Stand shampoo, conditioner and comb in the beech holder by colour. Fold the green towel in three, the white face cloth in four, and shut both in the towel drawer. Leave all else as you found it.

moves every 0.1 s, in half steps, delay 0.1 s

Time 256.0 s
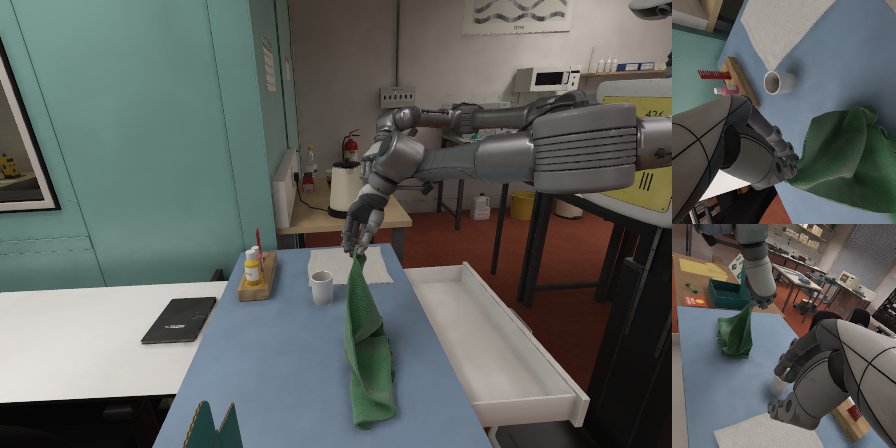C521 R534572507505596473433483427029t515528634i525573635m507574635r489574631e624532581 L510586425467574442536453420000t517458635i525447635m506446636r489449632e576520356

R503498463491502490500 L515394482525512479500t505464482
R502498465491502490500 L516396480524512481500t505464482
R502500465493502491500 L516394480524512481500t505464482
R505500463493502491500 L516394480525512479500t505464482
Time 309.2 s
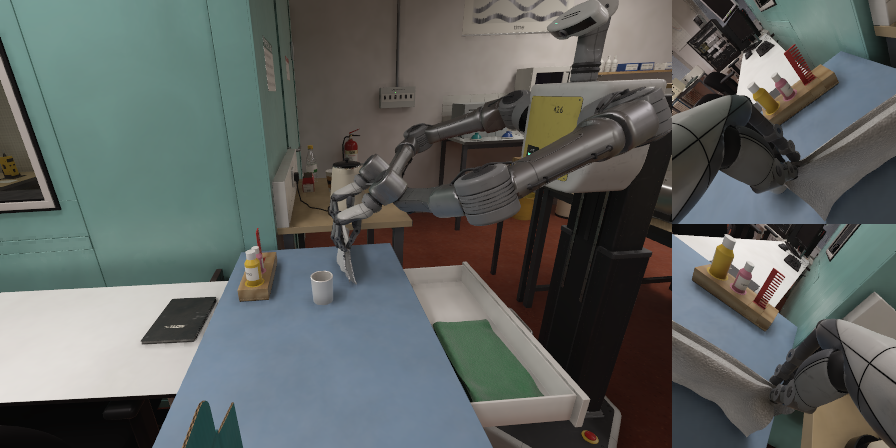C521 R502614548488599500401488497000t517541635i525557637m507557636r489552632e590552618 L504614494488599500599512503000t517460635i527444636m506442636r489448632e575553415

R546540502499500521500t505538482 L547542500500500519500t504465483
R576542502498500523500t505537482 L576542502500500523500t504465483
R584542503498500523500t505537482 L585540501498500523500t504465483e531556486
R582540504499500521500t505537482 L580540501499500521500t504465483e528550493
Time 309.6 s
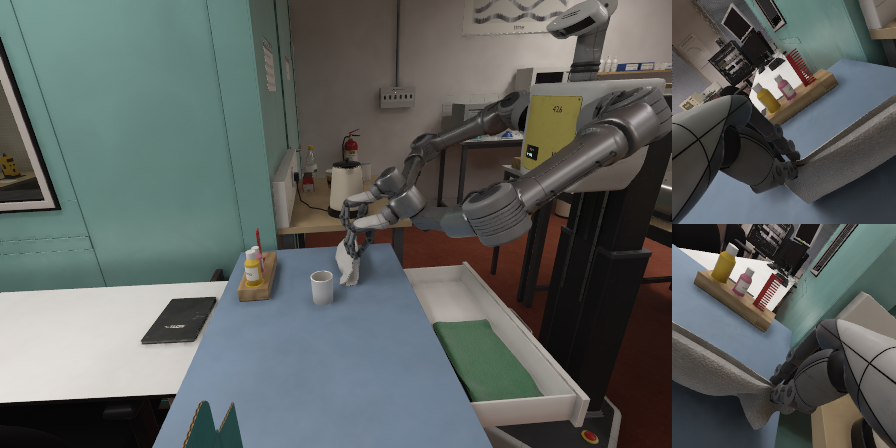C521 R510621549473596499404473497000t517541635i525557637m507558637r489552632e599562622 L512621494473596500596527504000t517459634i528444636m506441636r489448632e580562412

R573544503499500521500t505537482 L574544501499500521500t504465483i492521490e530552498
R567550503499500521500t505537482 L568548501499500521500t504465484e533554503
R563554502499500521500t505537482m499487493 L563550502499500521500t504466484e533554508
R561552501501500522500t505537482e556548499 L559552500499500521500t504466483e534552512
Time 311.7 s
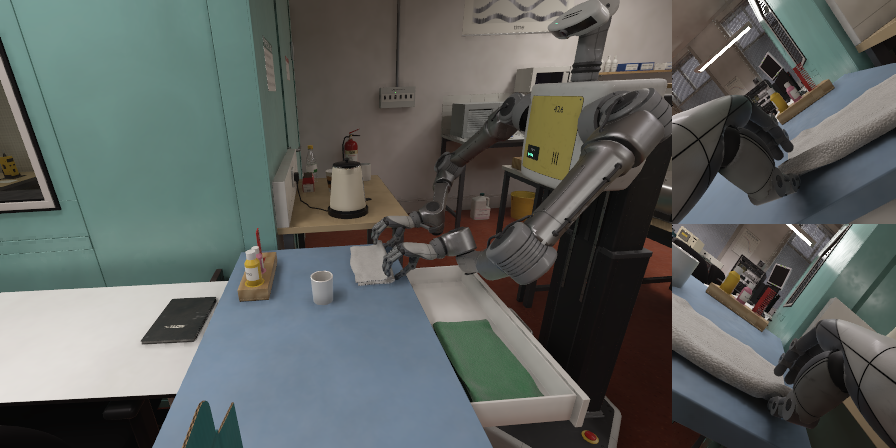C521 R540640551443582498418443497026t515530634i525573636m506572635r489571632e627584626 L542640494443582498582557503027t515471634i524427635m507428635r489429632e595585413

R522466499500500494500 L522464499500500494500
R520454499502500490500e489472517 L520454499500500489500e488480487
R515440499502500484500e477458522 L515442499500500483500e481470487
R507428498501500475500e467448520 L509430499501500475500e478462486
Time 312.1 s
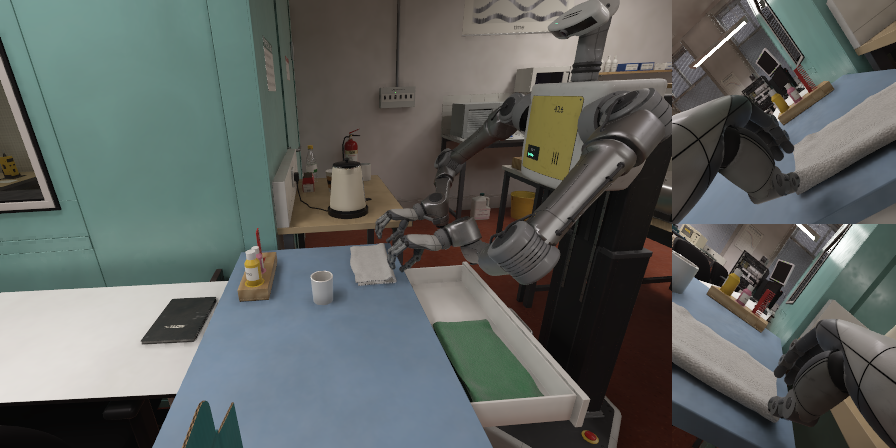C521 R544634551446584498416446497024t515531634i525571635m506571635r489571632e627580630 L546634494446584498584554503024t515470634i525429635m507429635r489429632e594583410

R503422499501502468500e455440518 L503422499503500469500e473456486
R501418498501500467500e447432513 L500420500501500468500e470454489
R499418497503500467500e445424510 L499418497501500467500e470452494
R499416497503500467500e443420505 L499418497501500467500e471450498
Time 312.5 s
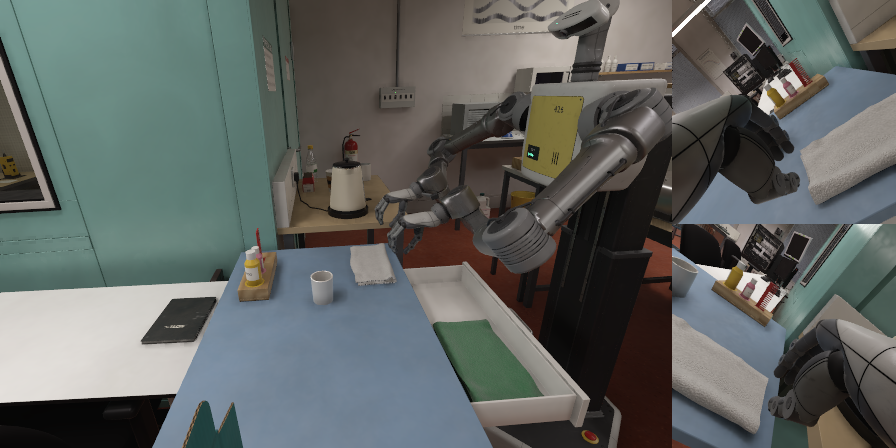C521 R546617551467594498406467497024t515530634i525570635m506571635r489571632e619567634 L548617494467594499594533503024t515469634i525429635m507430635r489429632e589574407

R501418498502500465500e446416502 L499418497501500467500e470448502
R501436496501500473500e458434500 L503436499501500475500e478460503
R501466498502500488500 L504468499
L503492499499500497500
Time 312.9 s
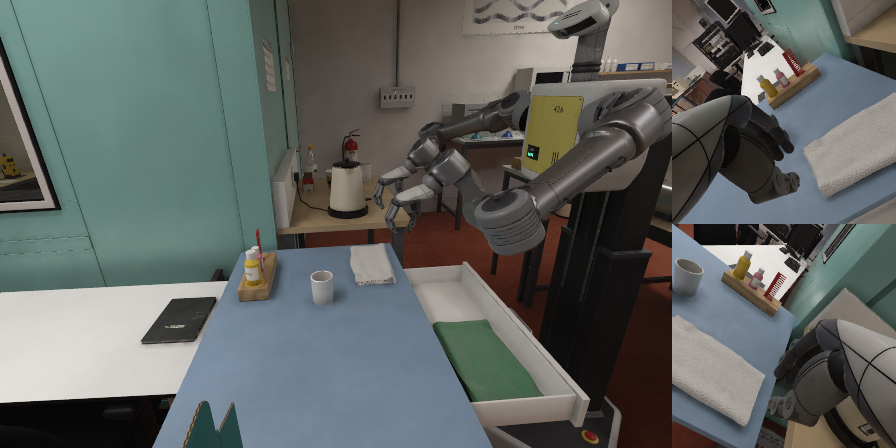C521 R546601551490599499401490497024t515530634i525570635m506571635r489571632e609551636 L548601494490599500599510503024t515469634i525429635m507430635r489429632e583564407

hold
hold
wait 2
R501498496 L501498498
hold
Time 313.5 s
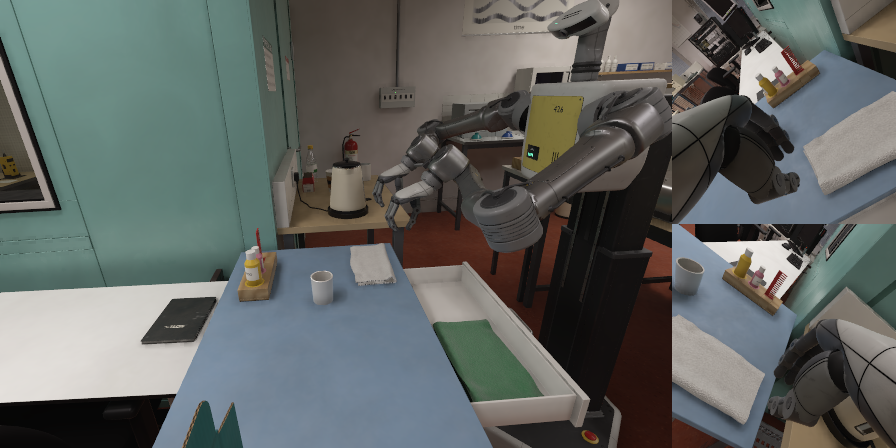C521 R546600551491600500400491497024t515530634i525570635m506571635r489571632e608550635 L548600494491600500600509503024t515469634i525429635m507430635r489429632e582563407

hold
hold
R503472516499486502500 L495508507500514500500t499505500i500496500m500495500r500495500
R502444535499474502500 L488516517499530497500t499508500i500492500m500492500r500492500
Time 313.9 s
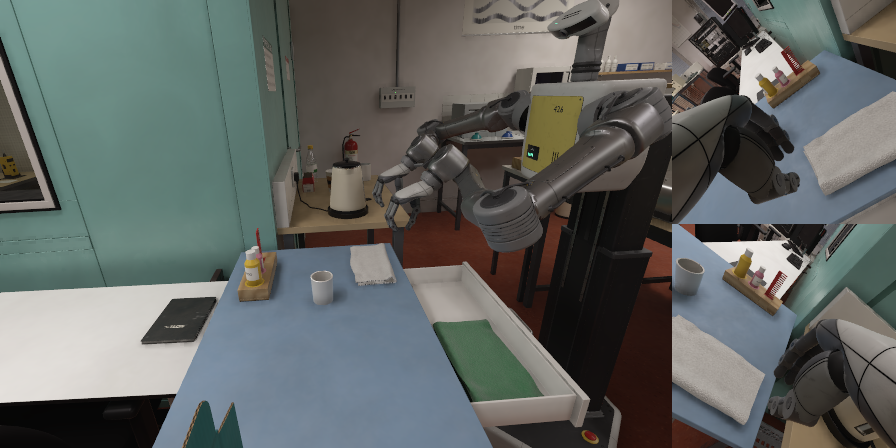C521 R546599551491600500401491495024t515530634i525570635m506571635r489571632e608550635 L548600495491600500600509502024t515469634i525429635m507429635r489429632e582563407

R501432543499470502500 L486518521499536497500t498511500i500489500m500489500r500489500
R501434543499468502500 L486516521500536500500t499509500i500491500m500491500r500491500
R502434541497468501500 L484516520500536500500e497482490
R502434541497468503500 L484518520499536497500e495480492
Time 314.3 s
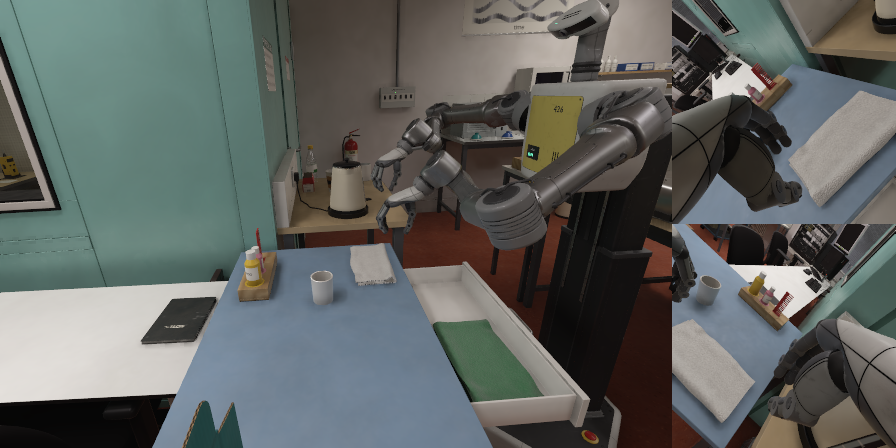C521 R546586561490599498404490472024t515530634i525570635m506571635r489571632e618532645 L544605500493600500597507475047t513481634i525417635m507417635r489417632e582561404

R502434541499468504500 L487518519499536497500e496484492
R502432541499468502500 L487516519501534498500e496486494
R502432541497468501500 L484516520501534498500e494484498
R501436539497470503500 L484518520501536498500e493484502
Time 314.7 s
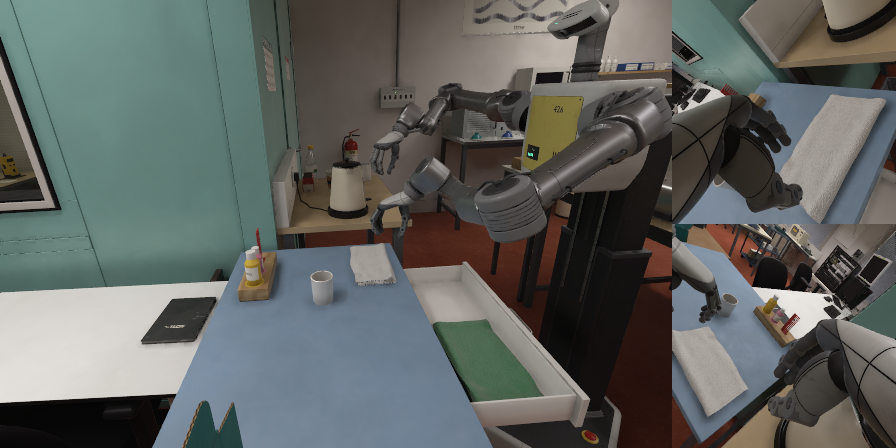C521 R546572570489599494414488450024t515530634i525570635m506571635r489571632e631513650 L541609504495600500587504451050t513482634i525416635m507416635r489415632e581557403

R502458524497482501500 L486518521501536498500e489480507
L486518521501536498500
R501498498500500500500 L484518522501536498500
R501498498 L484516522501536498500
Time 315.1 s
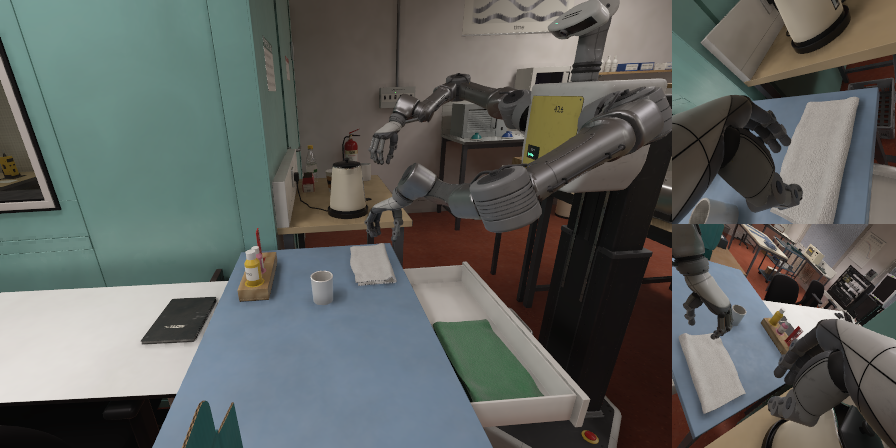C521 R546565574489599491421486441024t515530634i525570635m506571635r489571632e638503650 L538613509496600500573502431050t513482634i525416635m507416635r489415632e579553405

L486516521498536499500
L486516521498536499500
L486516521501534498500
L486516521501534498500
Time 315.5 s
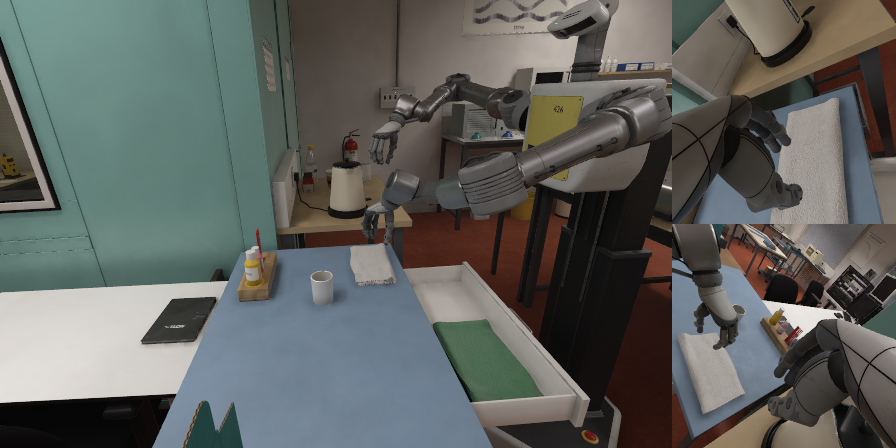C521 R546565574489599491420486441024t515530634i525570635m506571635r489571632e638503650 L534618515498600499548500412050t513482634i525416635m507416635r489415632e575546410

L484516520499536497500
L484516520499536497500
L484518520498534499500
L486520521498532499500e485484565
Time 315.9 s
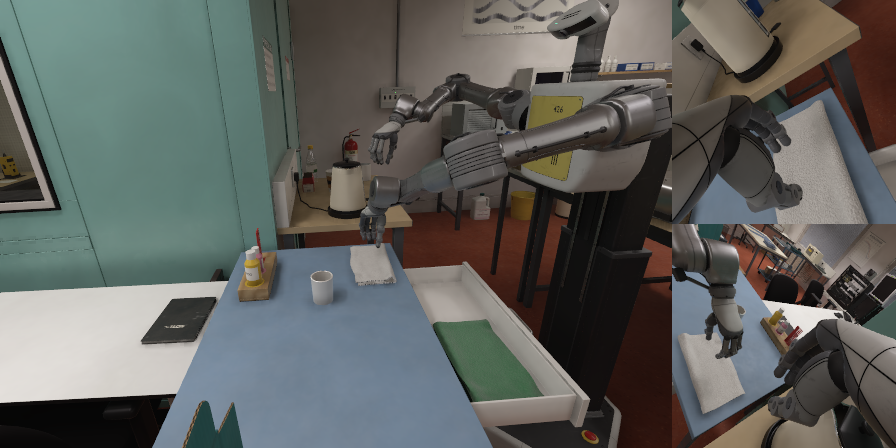C521 R546565574489599492420486441024t515530634i525570635m506571635r489571632e638503650 L531622519499600498526499403050t513482634i525416635m507416635r489415632e570537420

L489524517501528498500e493510555
L493528512501522498500e500534540
L497532508498514499500
L501538503498508499500
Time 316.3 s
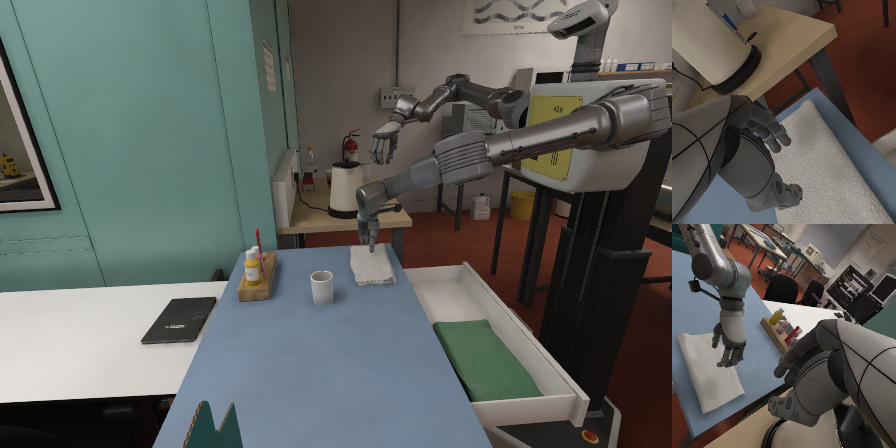C521 R546565574489599491420486441024t515530634i525570635m506571635r489571632e638504650 L527629523500600498503498400050t513482634i525416635m507416635r489415632e568538431

L503542499
L504548499
L503548499
L503544499
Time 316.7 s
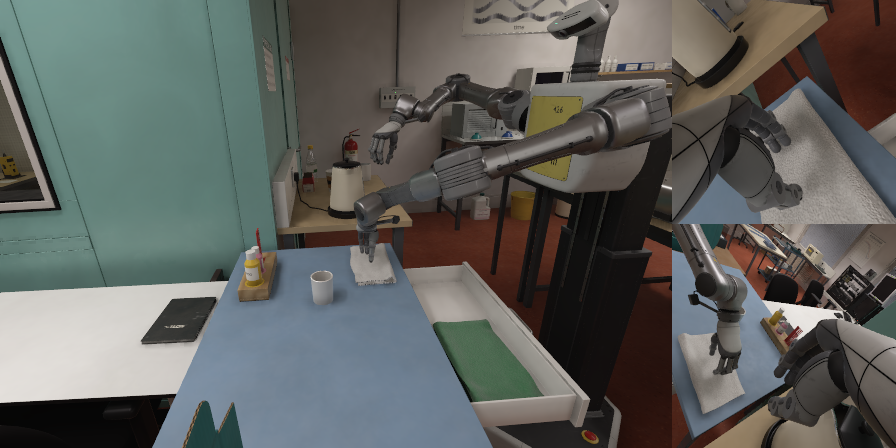C521 R546565574489599492420486441024t515530634i525570635m506571635r489571632e638504650 L528639524501600497501497400050t513482634i525416635m507416635r489415632e570547435

L503528497
L503510497
Li500499501
Lm500499501
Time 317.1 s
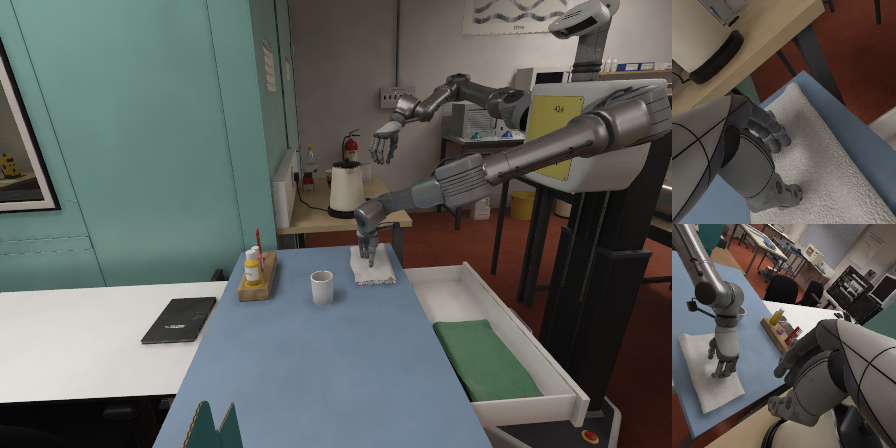C521 R546565574489599491420486441024t515530634i525570635m506571635r489571632e638504650 L527643524500600498501498400049t513483634i525417635m507417634r489416632e571552437

Li500498501m500498502
Lr500500499
Lt501496500i500503500m500502501r500504500
Lt501495500i500505500m500504500r500505500
Lm500505500r500505500
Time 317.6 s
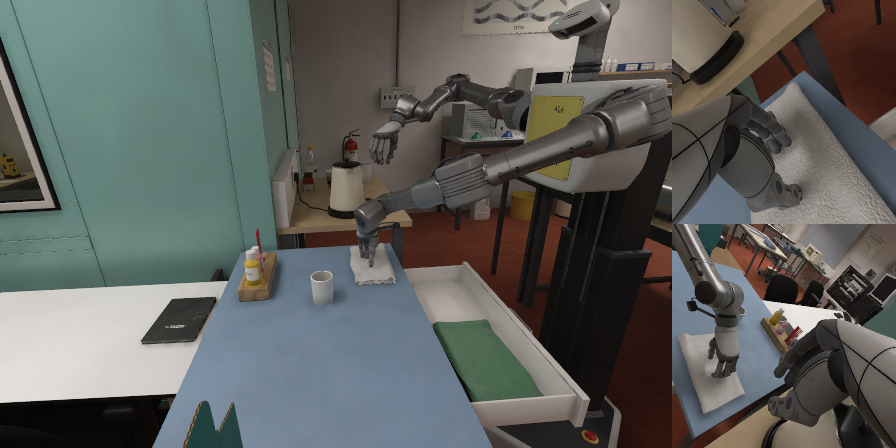C521 R546565574489599491420486441024t515530634i525570635m506571635r489571632e638504650 L527643524500600499501499400047t513482634i525418635m507418635r489417631e571552437

Lt501496500i500505500r500505500
L505510493497500501500t501496500i500505500m500504500r500505500
Li500505500m500504501r500505500
Lt501496500i500505500m500504501r500505500
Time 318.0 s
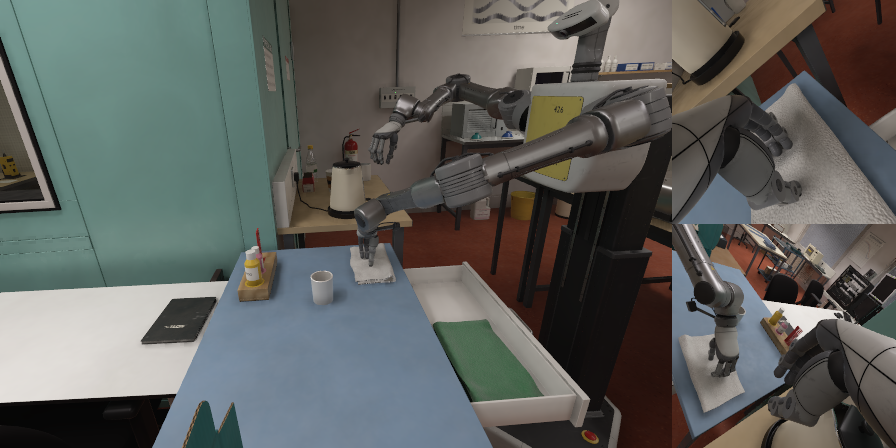C521 R546565574489599491420486441024t515530634i525570635m506571635r489571632e638504650 L527643524500600499501499400039t514478634i525423635m507423635r489424631e571552437

Lt501496500i500505500m500504501r500505500
Lt501496500i500505500m500505500r500505500
Lt501495500i500505500m500505500r500505500
Lt501495500i500504500m500504500r500505500
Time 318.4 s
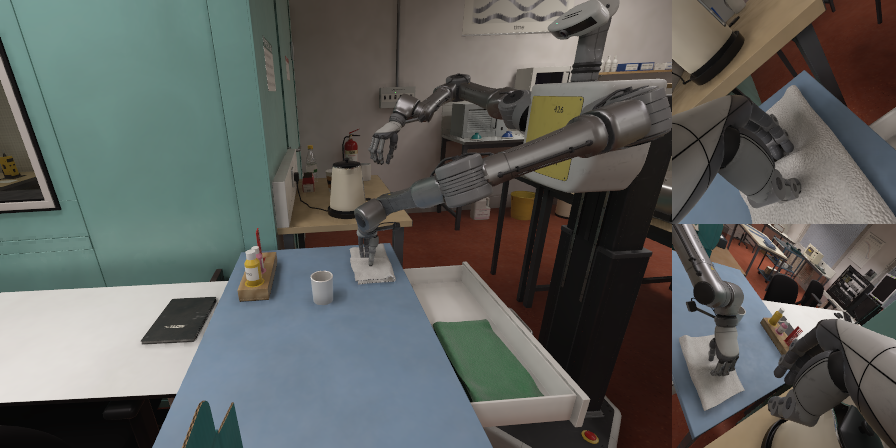C521 R546565574489599491420486441024t515530634i525570635m506571635r489571632e638504650 L527643524500600499501499400031t514476634i525428635m507428635r489430631e571552437

Lt501495500i500504500m500504500r500505500
Lt501495500i500504500m500504501r500506500
Lt501494500i500504500m500504501r500506500
Lt501494500i500504501m500504501r500506500
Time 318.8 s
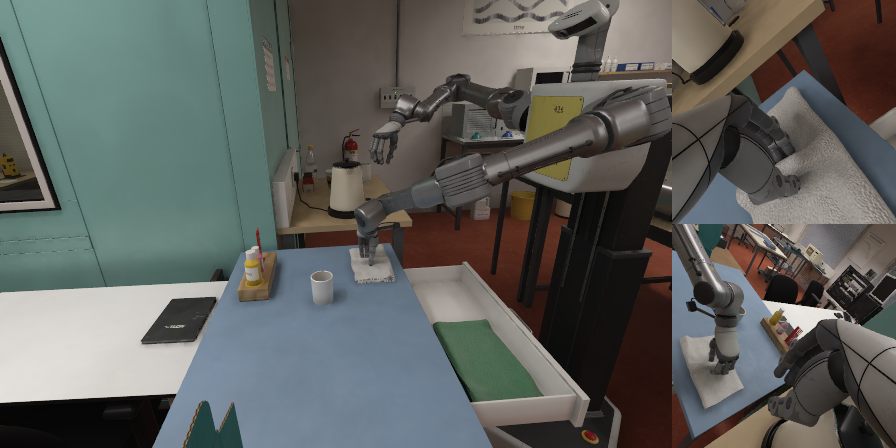C521 R546565574489599491420486441024t515530634i525570635m506571635r489571632e638504650 L527643524500600498501498400023t515472634i525433635m507433635r489436632e571551437

Lt501493500i500504500m500505500r500506499
Lt500497499i500505500m500505500r500506499
Li500506500m500505500r500506499
Lm500505500r500505500
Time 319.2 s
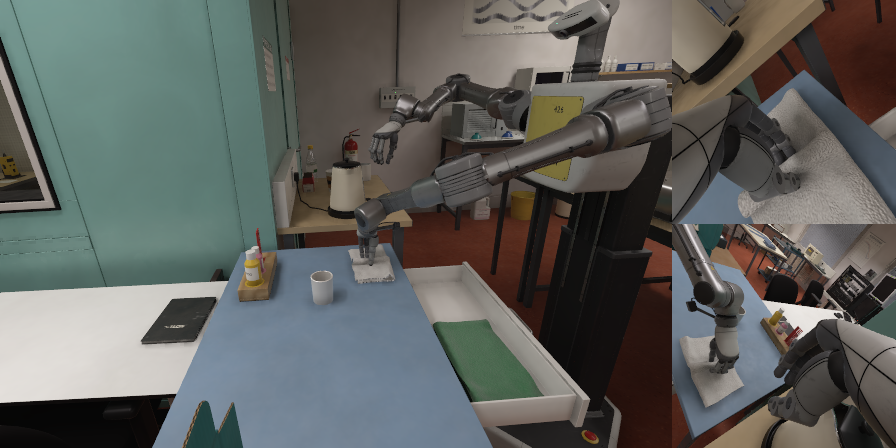C521 R546565574489599491420486441024t515530634i525570635m506571635r489571632e638504650 L527643524499600498501498400017t515471635i525437636m507438635r489442632e571551437

Li500501500m500505500r500505500
Lm500506500r500505500
Lt501489498i499506498m499502499r500502499
Lt502476494i498513496m499505497
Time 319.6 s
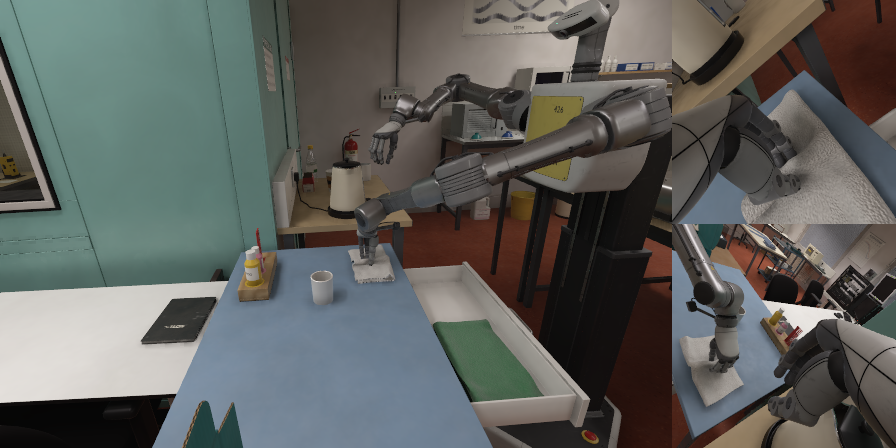C521 R546565574489599491420486441024t515530634i525570635m506571635r489571632e638504650 L527643525499600498501498400016t515473635i525439636m507442636r489447632e571551437

Lt504465487i497519492m499508495
Lt504463485i496519491m499510495
Lt504468487r500502500
Lt504468487i494515493
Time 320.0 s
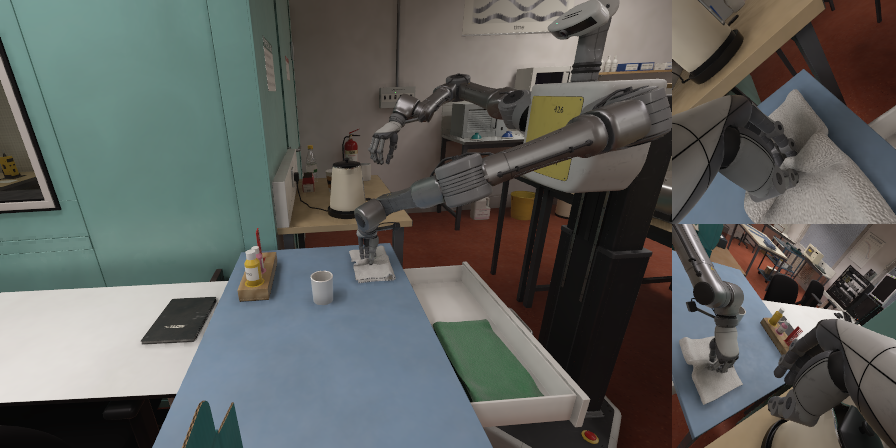C521 R546565574489599491420486441024t515530634i525570635m506571635r489571632e638504650 L527643524500600498501498400005t516465633i529447634m506442634r489446631e571551437

Lt504468487i492513494m500510496r500503500
Lt504467487i493515494m500511496
Lt504467486i495518492
Lt504466486i494518492m500511495
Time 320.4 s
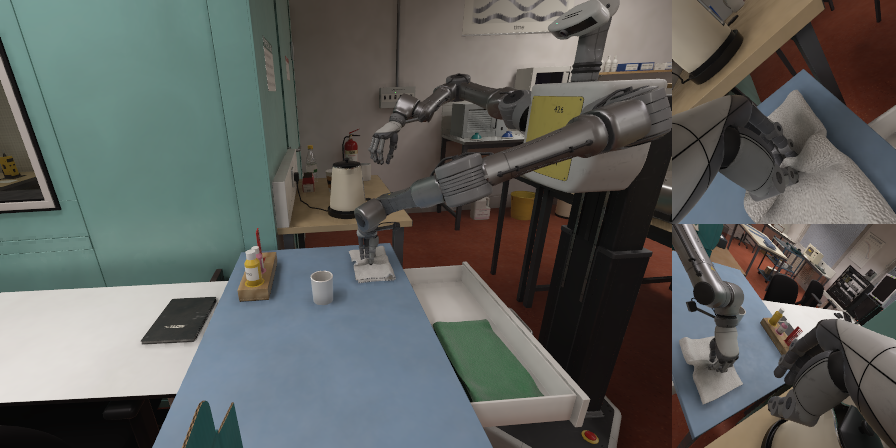C521 R546565574489599491420486441024t515530634i525570635m506571635r489571632e638504650 L527643524499600498501498400004t516465634i528446635m506443635r489447632e571551437

Lt504465486m500512495
Lt504465485i493517492
Lt504465485i494519491
Lt504464485i494520491
Lt504464485
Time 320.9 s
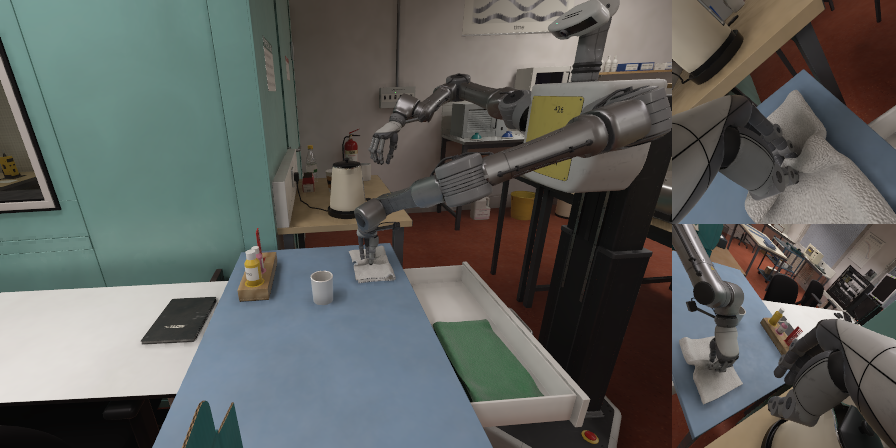C521 R546565574489599491420486441024t515530634i525570635m506571635r489571632e638504650 L527643524499600498501498400004t516465634i525446635m508445635r489448632e571551437

L504500495t504464485m497512495
L504466495t505463485i494520491e491472495
L503432497t505463484e486446486
L503412497t505462484m501513494e488440481
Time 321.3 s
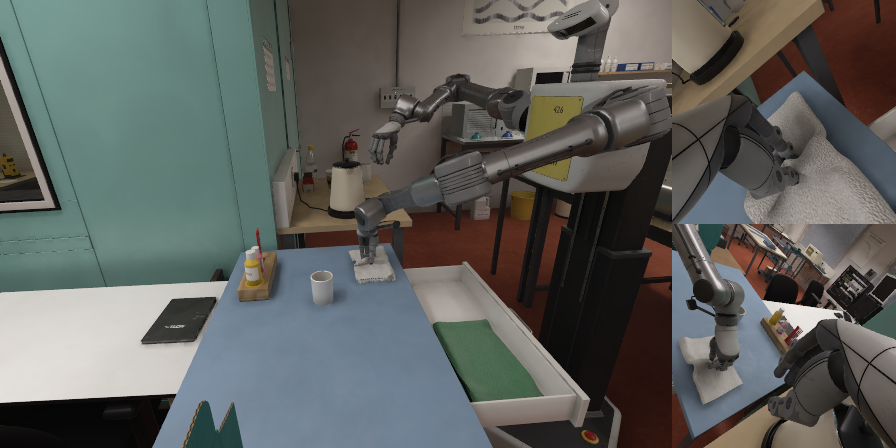C521 R546565574489599491420486441024t515530634i525570635m506571635r489571632e638504650 L527642524500600498501498400004t516466635i526446636m506445636r489448632e570548436

L505410498t505461483i494520490e489444483
L503412497t505461483e493446485
L503414497t505460483m496512494e494450487
L503412499t505460483e495452492
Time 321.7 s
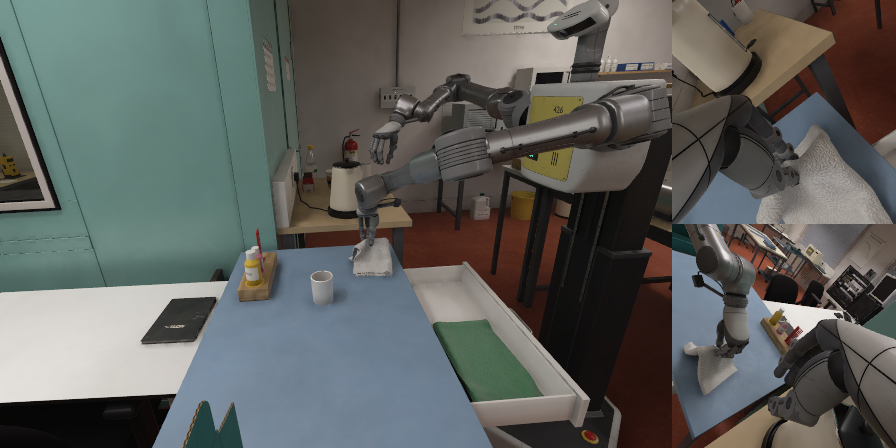C521 R546565574489599491420486441024t515530634i525570635m506571635r489571632e638503650 L527621523499600498501498400003t516466635i525447635m509446636r489448632e567534431

L503424499t505460483m497513494e499456491
R503498497 L503458499t505461483
L503488499t505461483
Lt505461483
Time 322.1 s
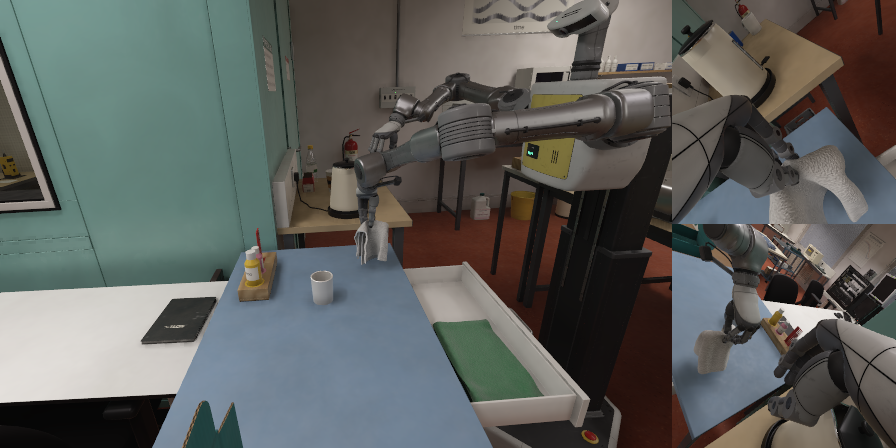C521 R546565574489599491420486441024t515530634i525570635m506571635r489571632e638503650 L527607524499600498501498400003t516465635i526447636m502447636r489451631e567524428

Lt505461483
Lt505461483
Lt505461483
Lt505461483
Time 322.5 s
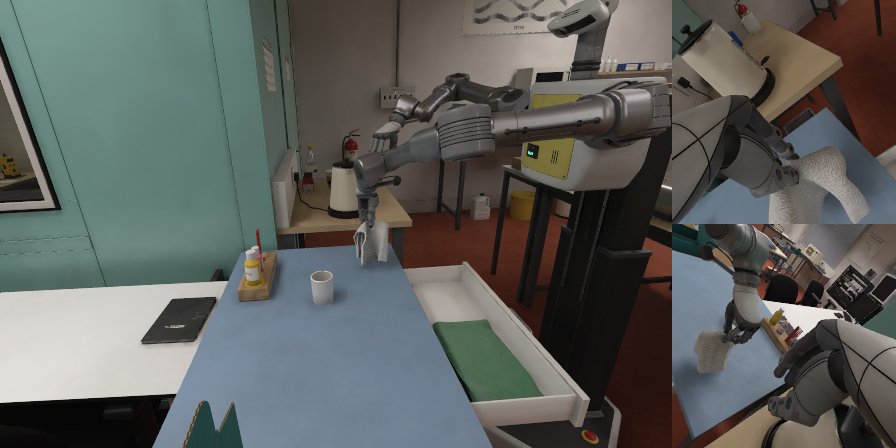C521 R546565574489599491420486441024t515530634i525570635m506571635r489571632e638503650 L527607524500600498501498400003t516465635i526447636m502447636r489451631e567525428

Lt505461483
Lt505461483
Lt505461483
Lt505461483
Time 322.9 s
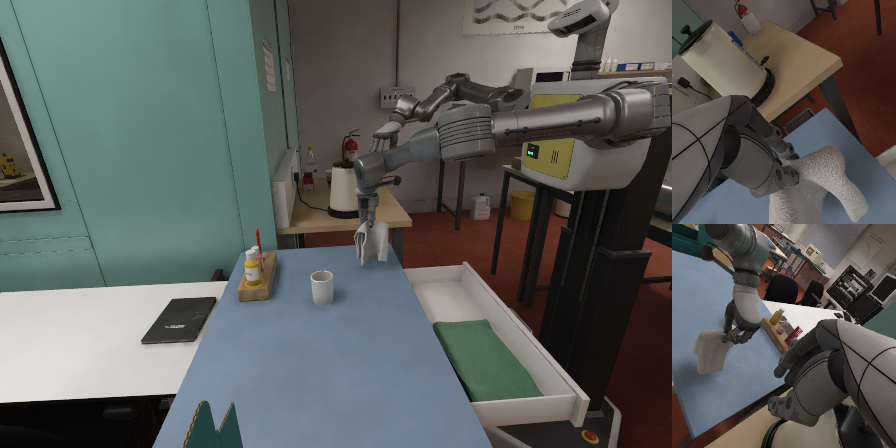C521 R546565574489599491420486441024t515530634i525570635m506571635r489571632e638503650 L527607524500600498501498400003t516465635i526447636m502447636r489451631e567525428

Lt505461483
Lt505461483
Lt505461483
Lt505461483
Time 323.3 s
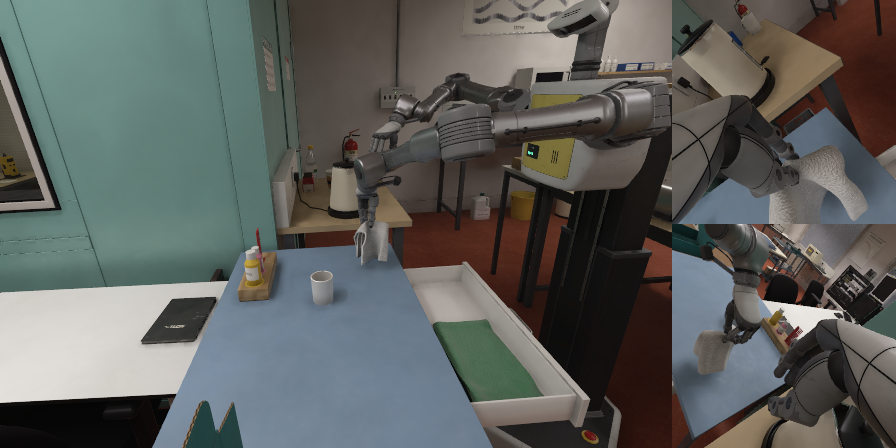C521 R546565574489599491420486441024t515530634i525570635m506571635r489571632e638503650 L527607524500600498501498400003t516465635i526447636m502447636r489451631e567525428

Lt505461483
Lt505461483
Lt505461483
Lt505461483
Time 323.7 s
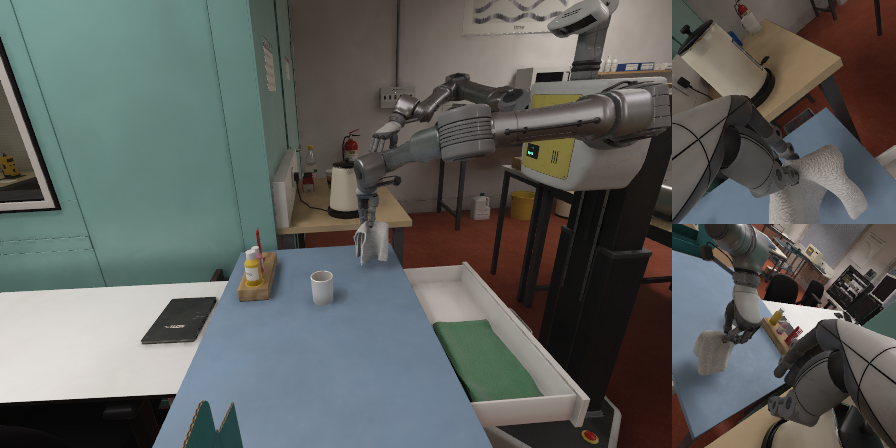C521 R546565574489599491420486441024t515530634i525570635m506571635r489571632e638503650 L527607524500600498501498400003t516465635i526447636m502447636r489451631e567525428

Lt505461483
Lt505461483
Lt505461483
Lt505461483
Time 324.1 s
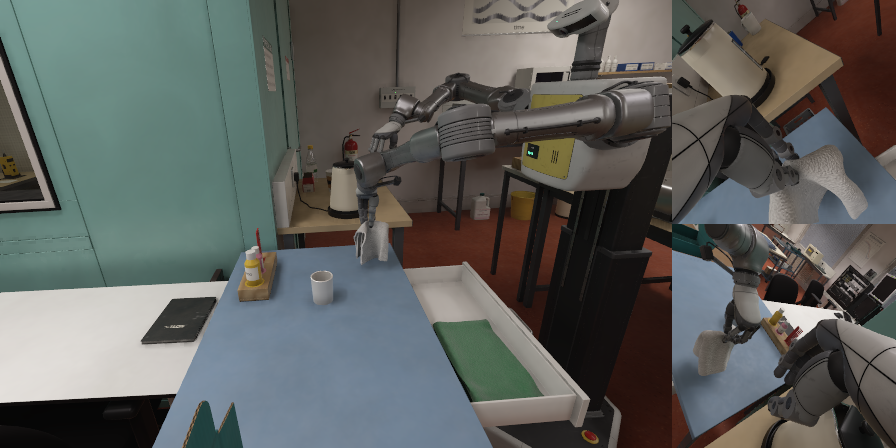C521 R546565574489599491420486441024t515530634i525570635m506571635r489571632e638503650 L527607524500600498501498400003t516465635i526447636m502447636r489451631e567525428

Lt505461483
Lt505461483
Lt505461483
Lt505461483
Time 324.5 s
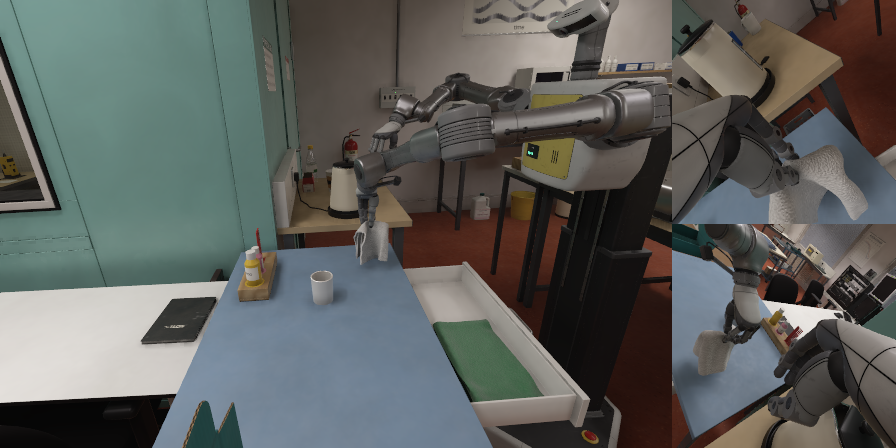C521 R546565574489599491420486441024t515530634i525570635m506571635r489571632e638503650 L527607524500600498501498400003t516465635i526447636m502447636r489451631e567525428

Lt505461483
Lt505461483
Lt505461483
Lt505461483
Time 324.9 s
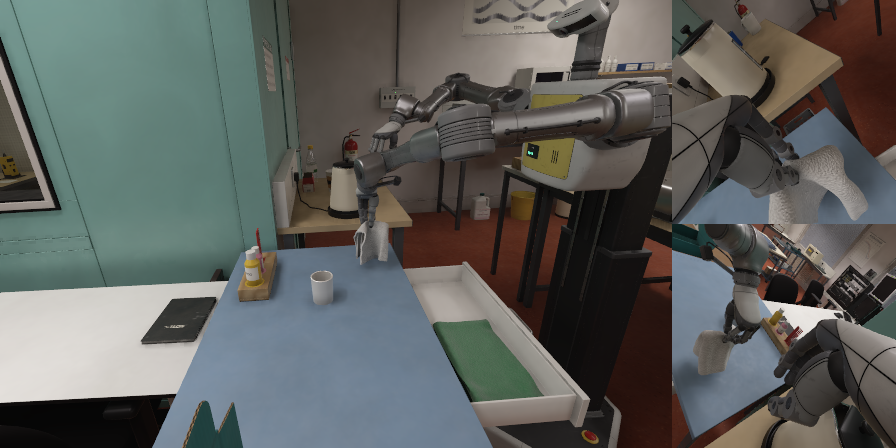C521 R546565574489599491420486441024t515530634i525570635m506571635r489571632e638503650 L527607524500600498501498400003t516465635i526447636m502447636r489451631e567525428

Lt505461483
Lt505461483
Lt505461483
Lt505461483
Lt505461483
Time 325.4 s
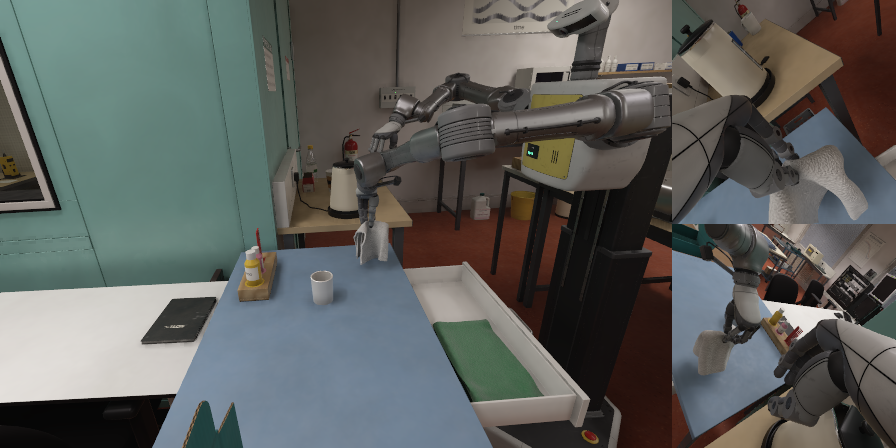C521 R546565574489599491420486441024t515530634i525570635m506571635r489571632e638503650 L527607524500600498501498400003t516465635i526447636m502447636r489451631e567525428

Lt505461483
Lt505461483
Lt505461483
Lt505461483
Lt505461483
L499498496500490500500t505461483
L493498491502480501500t505461483
L488498487501474503500t505461483
L488498487501472503500t505461483
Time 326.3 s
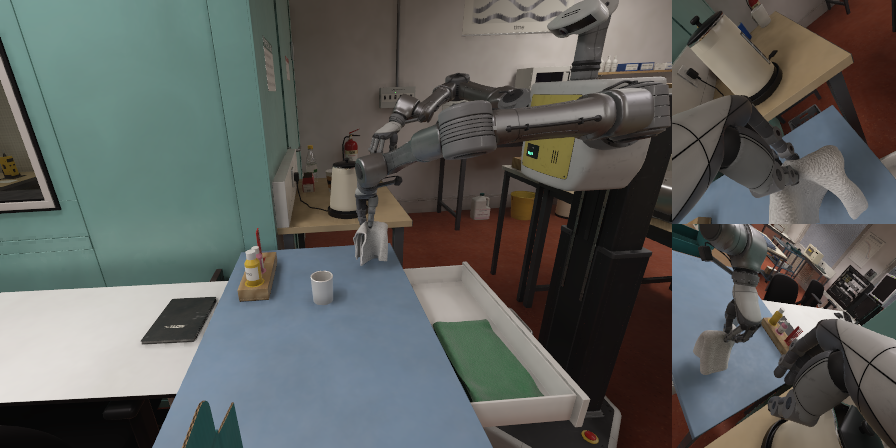C521 R546565574489599491420486441024t515530634i525570635m506571635r489571632e638503650 L526607523500600498511498401003t516465635i526447636m502447636r489451631e567524427

L488498487501472503500t505461483
L490500488501472503500t505461483e500490494
L490498488501472503500t505461483e500498494
L490498488504474501500t505461483e502512488
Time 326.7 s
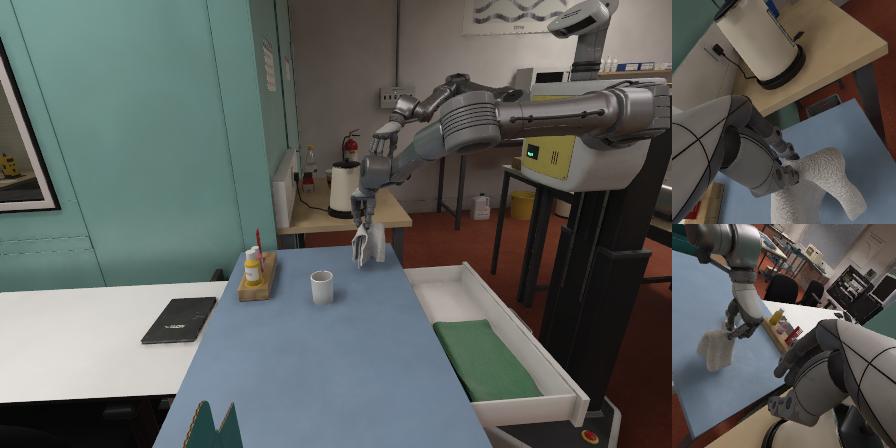C521 R546565574489599491420486441024t515530634i525570635m506571635r489571632e638503650 L523607520499600498532499405002t516465635i526446636m502447636r489451631e567520426

L488498487504472501500t505461483
L490500488501472503500t505462483
L489500490501472503500t505462483
L487500489501472503500t505462483
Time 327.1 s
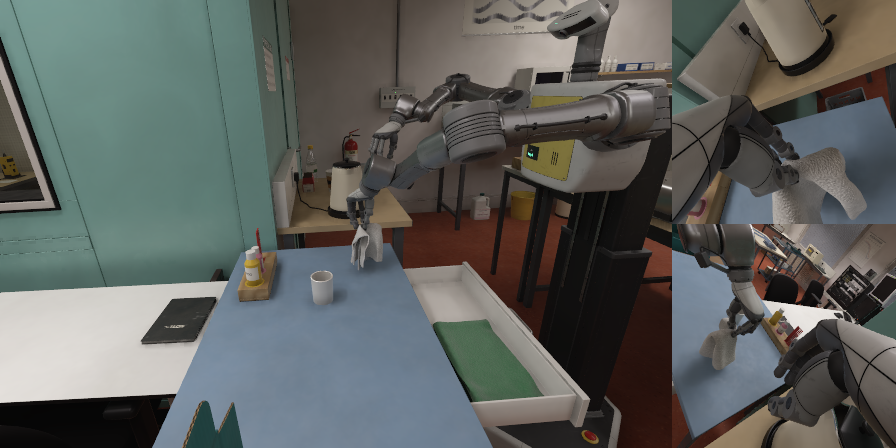C521 R546565574489599491420486441024t515530634i525570635m506571635r489571632e638503650 L519607518498600499551501414002t516465635i526446636m502447636r489451631e568524422

L488500487501472503500t505462483
L488500487501474503500t505462483
L487498489501474503500t505462483
L489500490501472503500t505462483
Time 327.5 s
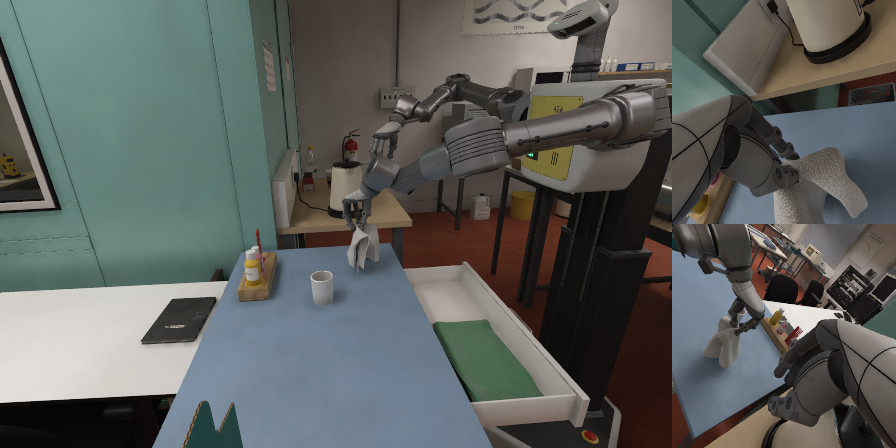C521 R546565574489599491420486441024t515530634i525570635m506571635r489571632e638503650 L516607516497600500567502426002t516464635i526446636m502447636r489451631e569531419

L489498490501472503500t505462483
L490500488501472503500t505462483
L487498489501472503500t505463483
L487500489501474503500t505463483
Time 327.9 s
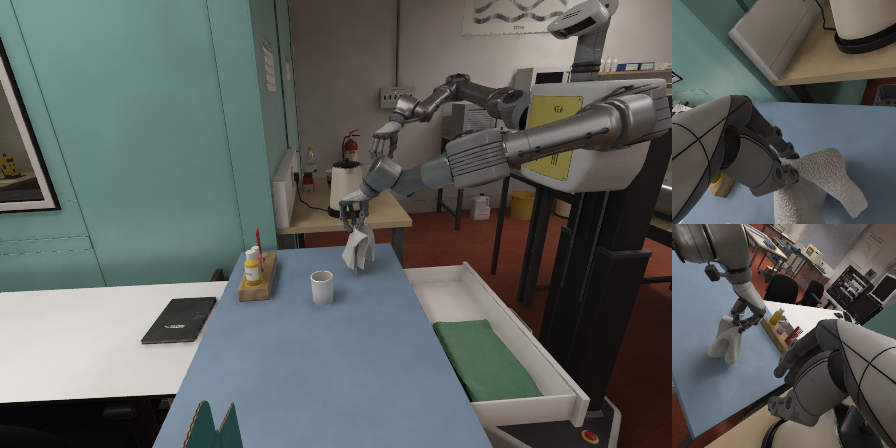C521 R546565574489599491420486441024t515530634i525570635m506571635r489571632e638503650 L513607514496600500582504442001t516464635i526446636m502447636r489451631e570536419

L489500490501474503500t505463483e500514511
L490498488501472503500t505463483e500512511
L488498487501468503500t505463483e498512516
L484500486501466503500t505463483
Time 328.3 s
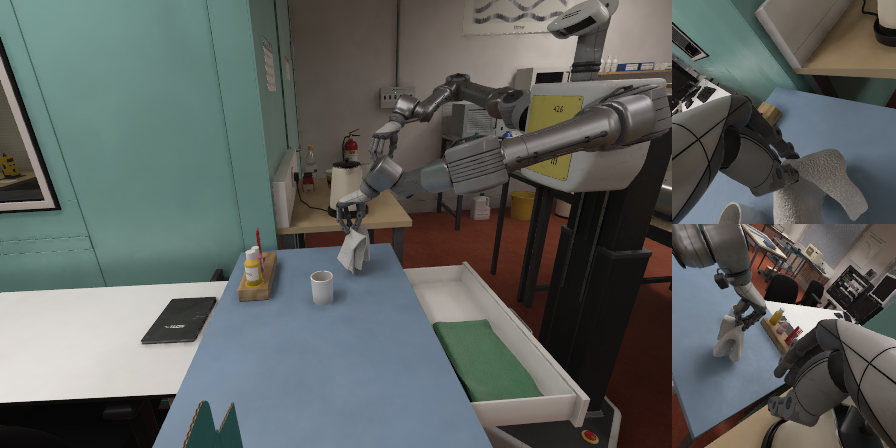C521 R546565574489599491420486441024t515530634i525570635m506571635r489571632e638503650 L509607512494600501592506461001t516464635i526446636m502447636r489451631e570539420

L484502486501464503500t505463483
L484504486501464503500t505463483
L486504486502468505500t505463483
L487506489501472504500t505463483
